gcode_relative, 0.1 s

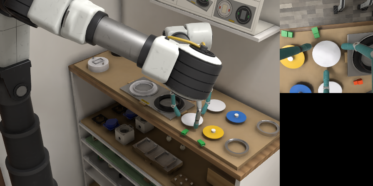R 454 -327 901, 0 0 -100, 58 81 0, 81, tips 0 -47 200, 41 23 200, -41 23 199. Base. Camera -375 -1000 1688, 56 63 -55, 74 -67 -2

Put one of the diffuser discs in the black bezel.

G91 G1 X0.3 Y0.5 Z-0.6 A0.0 B0.0 C0.0 S81.3
